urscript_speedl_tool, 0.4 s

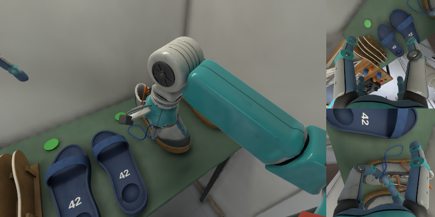R -21 329 265, -20 96 18, 18 -15 97, 1, tips 0 -6 110, 80 0 120, 0 8 110, -86 0 117. L -308 150 192, 0 100 0, 81 0 59, 126, tips 0 73 123, 73 0 123, 0 -73 123, -73 0 123. Base. Head -36 44. Camera 462, 0 70 71, 100 0 0

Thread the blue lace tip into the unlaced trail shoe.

speedl(in_tool([-0.022, 0.042, -0.001, 0.04, 0.21, -1.03]), a=5) # right
rq_move(254) # right
set_thumb([0.000, 0.000, 0.000]) # right
set_index([0.000, 0.000, 0.000]) # right
set_middle([0.000, 0.000, 0.000]) # right
set_ring([0.000, 0.000, 0.000]) # right
speedl(in_tool([0.000, 0.000, 0.000, 0.00, 0.00, 0.00]), a=5) # left
rq_move(0) # left
set_thumb([0.000, 0.000, 0.000]) # left
set_index([0.000, 0.000, 0.000]) # left
set_middle([0.000, 0.000, 0.000]) # left
set_ring([0.000, 0.000, 0.000]) # left
set_base([0.000, 0.000, 0.000])
set_head([0.00, 0.00])
